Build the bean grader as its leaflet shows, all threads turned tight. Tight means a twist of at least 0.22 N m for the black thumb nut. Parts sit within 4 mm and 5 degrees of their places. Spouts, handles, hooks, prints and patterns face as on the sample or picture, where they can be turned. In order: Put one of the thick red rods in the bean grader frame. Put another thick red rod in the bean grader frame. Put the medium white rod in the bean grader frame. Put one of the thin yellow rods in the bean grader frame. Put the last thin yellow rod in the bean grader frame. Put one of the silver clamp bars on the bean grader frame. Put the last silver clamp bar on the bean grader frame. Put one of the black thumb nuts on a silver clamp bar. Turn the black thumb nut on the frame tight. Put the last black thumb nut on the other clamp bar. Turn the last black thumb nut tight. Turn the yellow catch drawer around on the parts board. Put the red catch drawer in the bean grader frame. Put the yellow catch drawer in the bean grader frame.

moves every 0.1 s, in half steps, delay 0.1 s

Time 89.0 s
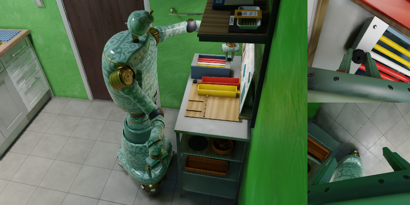C541 R476819476500600501424501435110e477781545 L610784677500600500402500522029e544721703

L502502502500628502500
L502502500500626502500
L502500500500602500500
L502500500500556500500
L502500500500498500513
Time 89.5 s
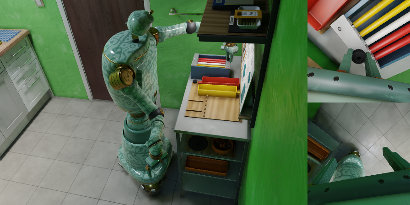C541 R476819476500600501424501435110e477781545 L610784677499600500468500595029e544723702

L502500500500438500500
L502500500500398500500
L500500500502382500500e502484498
L498498502502380500500
L498498502500380500500
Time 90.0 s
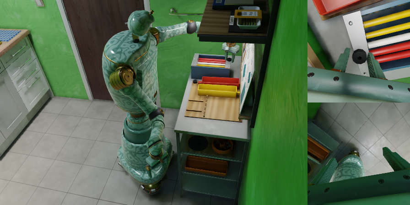C541 R476819476500600501424501435110e477781545 L611784677499600501409499542042e544720702

L500500500500382500500
L500500500500384500500
L500498500500382500500
L498498500500380500500e500484500
L498498500500382500500
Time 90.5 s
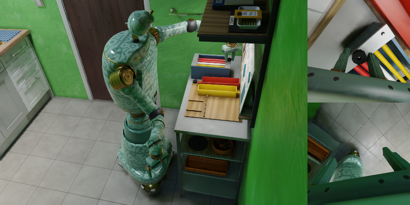C541 R476819476500600501424501435110e477781545 L611784677499600500413499450042e544718702

L498498500500382500500
L500500500500382500500
L500500500500382500500
L500498500500384500500e502484496
L498498500500384500500
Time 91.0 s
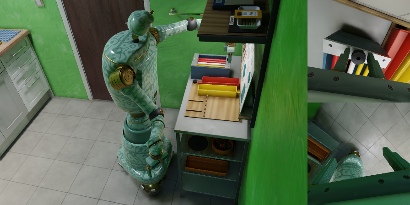C541 R476819476500600501424501435110e477781545 L611784677499600500511500401042e545715701

L498498500500382500500
L498500500500380500500
L500498500500380500500
L500498500500382500500e502484494
L500498500500384500500
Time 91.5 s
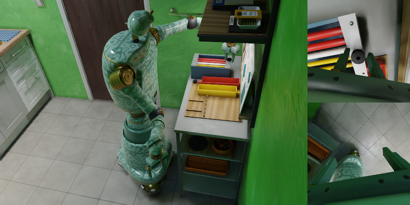C541 R476819476500600501424501435110e477781545 L611784677499600500592501461042e545712701

L498498500502382500500
L498500500502404500500
L500500500500448498500
hold
hold
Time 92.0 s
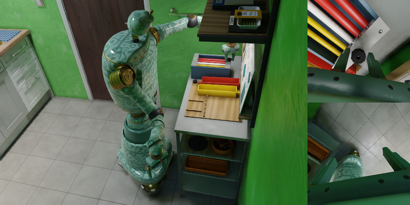C541 R476819476500600501424501435110e477781545 L611784677499600500597501526042e545710700

hold
hold
hold
L498498502
hold
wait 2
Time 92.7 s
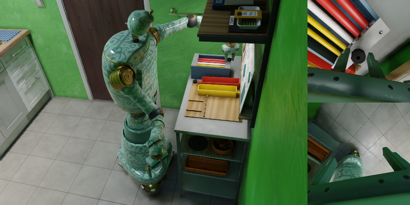C541 R476819476500600501424501435110e477781545 L611784677499600500597500525042e545710700

L500498500500548500483
L500498500500596500500
L500500502500618502500e500512500
L502500502500618500500
L502500502500620500500
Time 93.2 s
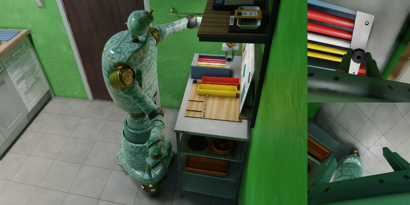C541 R476819476500600501424501435110e477781545 L610784677499600500588501453030e545712701

L502500502500622500500
L502500502500620500490e500508500
L502500502500620500500
L502500502500622500500
L502500502500620500500
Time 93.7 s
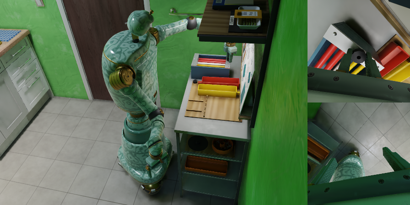C541 R476819476500600501424501435110e477781545 L610784677499600501490500401030e545715702

L502500500500620500500
L502500500500622500500
L502500500498622500500e500506500
L502500500498622500500
L502500500500620502500
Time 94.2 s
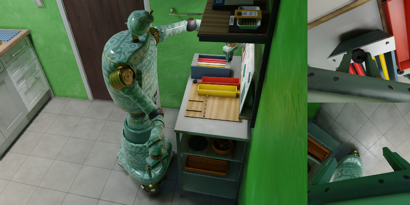C541 R476819476500600501424501435110e477781545 L610784677499600500407500462030e544718702

L502500500500620502500
L502500500500620500500
L502500500500620500500
L500500500500620502500e500506498
L500500500500620502500
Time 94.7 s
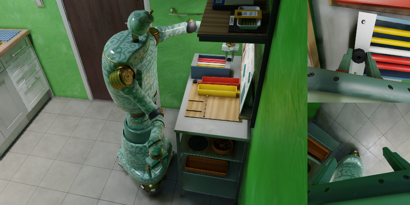C541 R476819476500600501424501435110e477781545 L611784677499600500416499554030e544721702

L500500500500622502500
L500500500500612500500
L500498500500574500500
L500498500500520500512
L500498500500458500500
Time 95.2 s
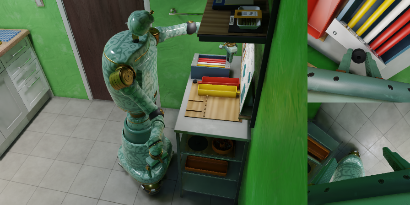C541 R476819476500600501424501435110e477781545 L611784677499600500472500596042e544723702

L500498500500408500500
L500500500500384500500e504484498
L500500502500380500500
L498498502500380500500
L498498500500380500500
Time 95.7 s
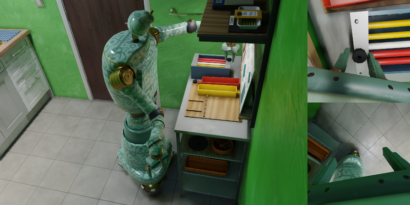C541 R476819476500600501424501435110e477781545 L611784677499600500406499535042e544720702

L498498500500380500500
L500498498500380500500
L500500500500378500500e504484496
L500500500500380500500
L498498500500380500500
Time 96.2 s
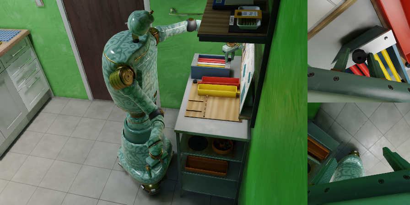C541 R476819476500600501424501435110e477781545 L611784677500600500432500426042e544717702

L498498500500380500500
L500498500500380500500
L500498500500380500500
L498498500500378500500e502484496
L498500500500378500500
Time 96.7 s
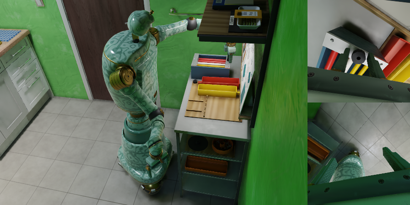C541 R476819476500600501424501435110e477781545 L611784677499600501533501406042e545715701

L500498500500380500500
L500500500500380500500
L500498500500378500500
L498498500500380500500e498482498
L498498500500380498500
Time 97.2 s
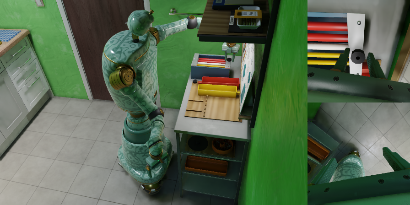C541 R476819476500600501424501435110e477781545 L611784677499600500599501484042e545712700

L498498500500386498500
L498500500500426500500
hold
L500498500500496500500
hold
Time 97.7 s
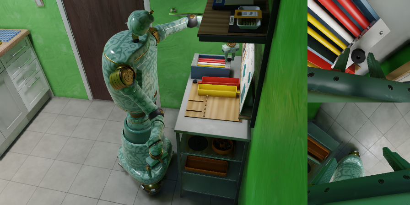C541 R476819476500600501424501435110e477781545 L611784677499600500596501527042e545710700

L500498500500508500482
L500498500500548500500
L502500502500592500500
L502500502500616500500e498510504
L502500502500622500500
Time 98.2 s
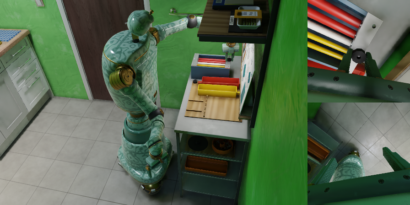C541 R476819476500600501424501435110e477781545 L610784677499600501593501465030e545712701

L502500502500622500490
L502500502498622500500
L502500502500622500500e498506502
L502500502500624500500
L502500500500624500500
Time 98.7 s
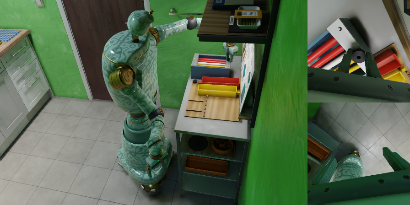C541 R476819476500600501424501435110e477781545 L610784677499600501523501403030e545714701

L502500500500622500500
L502500500498620500500
L502500502498622500500
L502500502500622500500
L502500500500624500500e500506500
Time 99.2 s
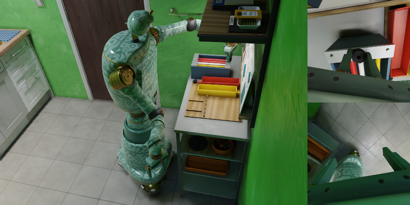C541 R476819476500600501424501435110e477781545 L610784677499600501425500434030e544718702

L502500500500622502500
L502500500500620502500
L502500500500622502500
L500498500500624502500
L500498500500624502500
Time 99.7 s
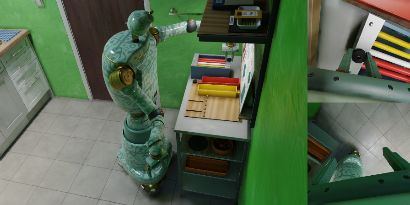C541 R476819476500600501424501435110e477781545 L611784677500600500411499545030e544721702

L500498500500624502500e498506498
L500498500500622500500
L500498500500614500500
L500498500500574500500
L500498500500520500512
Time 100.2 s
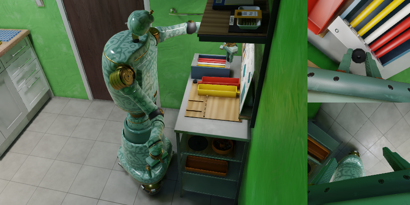C541 R476819476500600501424501435110e477781545 L611784677499600500476500597030e544723702

L500498500500456500500
L500500500500408500500
L500500502500384500500e502486500
L500498502500380500500
L498498502500380500500
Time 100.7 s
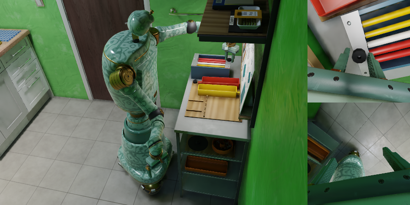C541 R476819476500600501424501435110e477781545 L611784677499600500417499555042e544721702

L498498500500378500500
L500498500500380500500
L500498500500378500500e504486496
L498500500500380500500
L498500500500380500500
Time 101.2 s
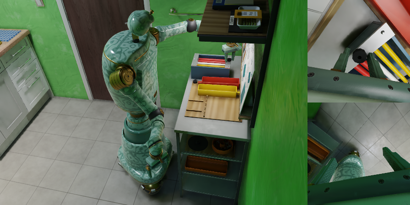C541 R476819476500600501424501435110e477781545 L611784677500600500412500452042e544718702

L498500500500380500500
L500498500500380500500
L500498500500378500500e500484498
L500498500500378500500
L500498500500380500500
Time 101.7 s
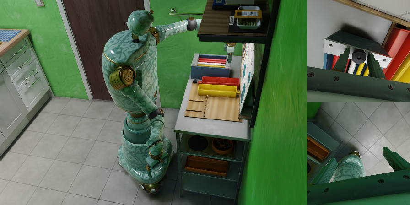C541 R476819476500600501424501435110e477781545 L611784677499600501501501400042e545715702

L498498500500380500500
L498498500500380500500e502482496
L498498500500380500500
L500498500500378498500
L500500500500378500500
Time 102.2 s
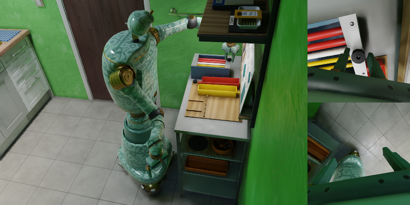C541 R476819476500600501424501435110e477781545 L611784677499600501593501463042e545712701

L500500500500380500500
L500498500500388500500
L498498500500430498500
L498498500500472500500
hold
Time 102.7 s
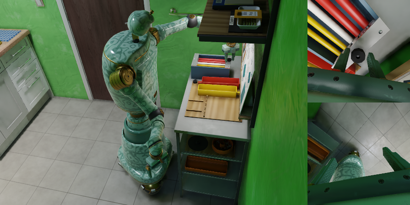C541 R476819476500600501424501435110e477781545 L611784677499600500596501527042e545710700

hold
L500500500500550500482e500502500
L498498500500596500500
L498498500500618500500
L502498502500620500500
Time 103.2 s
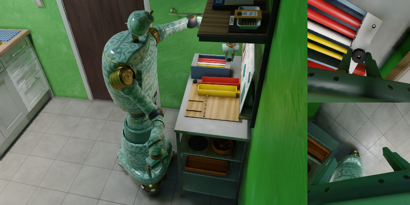C541 R476819476500600501424501435110e477781545 L610784677499600501596502474031e545712701

L502498502498620500500e496510504
L502498502498622500500
L502498502500620500490
L502498500500622500500
L502498500498620500500
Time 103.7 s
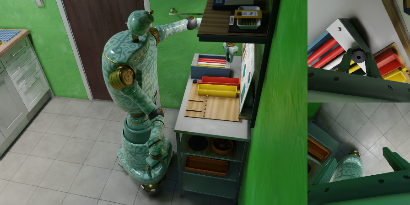C541 R476819476500600501424501435110e477781545 L610784677499600501522501403030e545715701

L502498500498620500500e498508502
L502498502498620500500
L502498502498620500500
L502498500498622500500
L502498500498620500500
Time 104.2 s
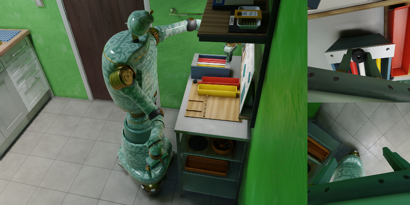C541 R476819476500600501424501435110e477781545 L611784677500600501418500443030e544718702

L502498500498620502500e500506498
L502498500498620502500
L502498500500622502500
L500498500500622502500
L500498502500622502500
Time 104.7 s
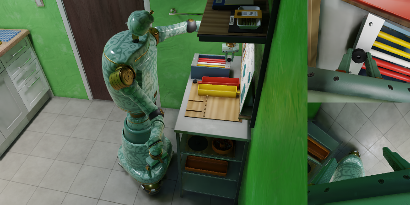C541 R476819476500600501424501435110e477781545 L611784677500600500407499536030e544721702

L500498502500620502500e500506496
L500498500500620502500
L500498500500612500500
L500498500500572500500
L500498502500522500511
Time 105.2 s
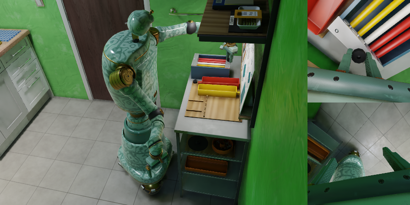C541 R476819476500600501424501435110e476781545 L611784677499600500475500597030e544723702

L500498502500458500500
L500498500500408500500
L500498500500382500500e504486498
L500498500500378500500
L500498500500380500500
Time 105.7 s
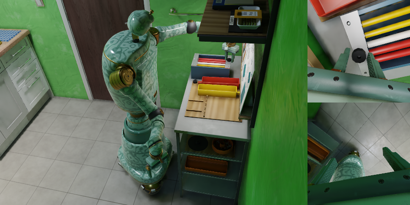C541 R476819476500600501424501435110e476781545 L611784677499600500411499546041e544721702

L498500500500378500500
L498498500500378500500
L498498502500380500500e502484500
L500498500500380500500
L500498500500380500500
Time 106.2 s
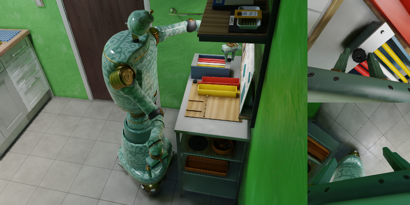C541 R476819476500600501424501435110e476781545 L611784677499600500417500444041e544718702

L500500500500380500500
L498500500500378500500
L498498500500378500500
L498498500500378500500e502482498
L500498500500380500500
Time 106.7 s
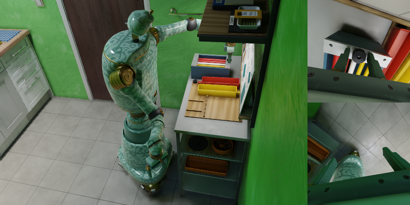C541 R476819476500600501424501435110e476781545 L611784677499600501500501400041e544716702

L500498500500380500500
L500498500500382500500
L498498500500380500500
L498498500500380500500e502484496
L498500500500378500500
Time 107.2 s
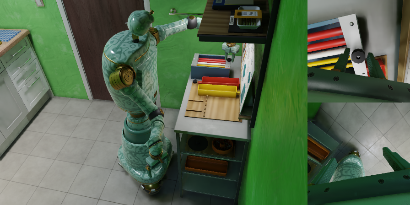C541 R476819476500600501424501435110e477781545 L611784677499600500588501453041e545712701

L500498500500380498500
L500498500500388498500
L500498500500428500500
L500498500500470500500
hold
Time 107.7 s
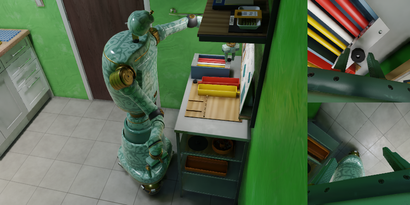C541 R476819476500600501424501435110e477781545 L611784677499600500596501527041e545710700

hold
L498498500500548500483
L498500500500596500500e500506502
L502500502500618500500
L502500502500624500500
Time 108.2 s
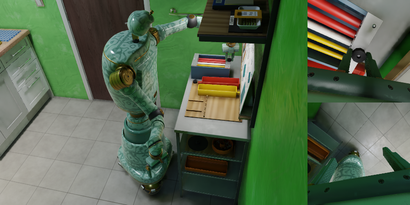C541 R476819476500600501424501435110e477781545 L610784677499600500597501474031e545711701

L502500502500622500500
L502500502500620500490
L502500502500622500500
L502500502500622500500e500508500
L502500502500622500500
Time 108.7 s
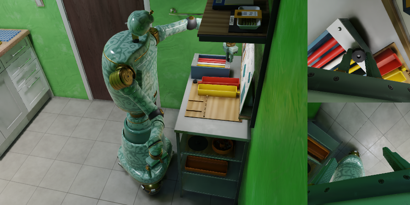C541 R476819476500600501424501435110e476781545 L610784677499600501521501402031e544715702

L502500502500620500500
L502500502500622500500
L502500500500620502500
L502500500500620502500
L502500500500622500500e500506500
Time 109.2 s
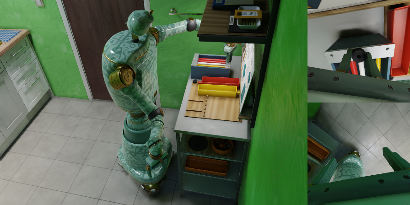C541 R476819476500600501424501435110e476781545 L610784677499600501424500434031e544718702

L502500500498622500500
L502500500498622500500
L502500500500622500500
L502500500500622502500
L500500500500622502500
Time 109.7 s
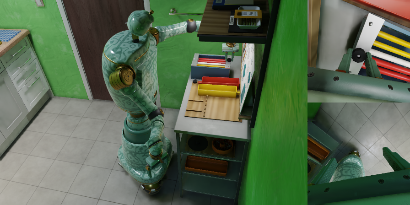C541 R476819476500600501424501435110e477781545 L611784677500600501406499535031e544721702

L500500500500622502500e500506498
L500500500500620502500
L500500500500612502500
L500500500500572502500
L500500500500522500511
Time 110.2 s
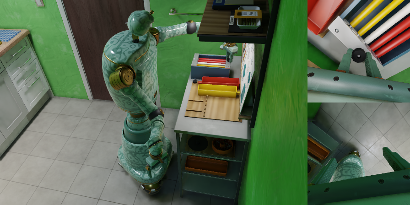C541 R476819476500600501424501435110e477781545 L611784677499600500475500597031e544723702

L500500500500456500500
L500500500500404500500
L498498500500378500500e502484500
L498498502500374500500
L500498502500374500500
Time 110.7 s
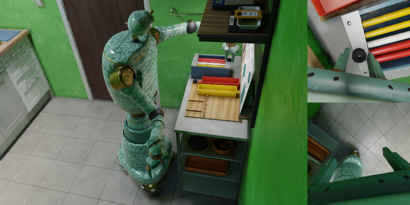C541 R476819476500600501424501435110e477781545 L611784677500600500415499553042e544721702

L500500500500374500500
L500498500500374500500
L498498500500376500500
L498498500500374500500e502484498
L498498500500374500500
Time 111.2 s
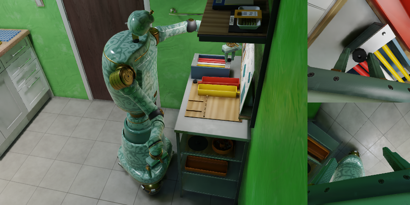C541 R476819476500600501424501435110e476781545 L611784677499600500415500447042e544719702

L500498500500374500500
L500500500500374500500
L500500500500374500500
L498498500500376500500e504484496
L498498500500376500500
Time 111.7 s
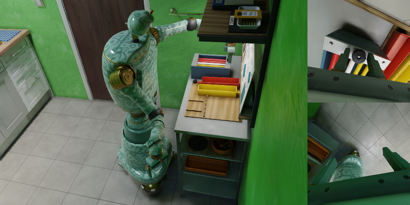C541 R476819476500600501424501435110e476781545 L611784677499600501512501401042e545715701

L498498500500376500500
L500498500500374500500
L500498500500382500500
L500498500500424498500e502488498
hold
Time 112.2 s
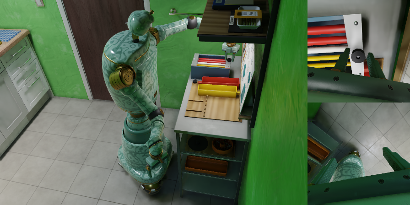C541 R476819476500600501424501435110e476781545 L611784677499600500589501455042e545713701

L498498500500496500500
L498500500
hold
L500498500500506500483
L498498500500542500500
L500500498498578500500
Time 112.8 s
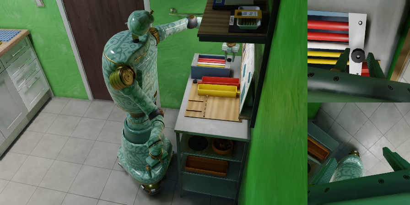C541 R476819476500600501424501435110e476781545 L611784677499600501588501453031e545713701

L500500500498600500500
L500500500498604500500
L500500500500602500490e498506502
L498500500500602500500
L498500500498602500500
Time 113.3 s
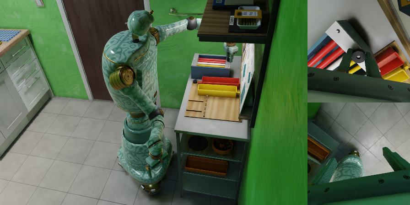C541 R476819476500600501424501435110e477781545 L611784677499600501520501402030e545715701

L498500500498604500500
L498500502498604500500
L498498502498600500500
L498498502498582500500
L500498502500560502500e498500498
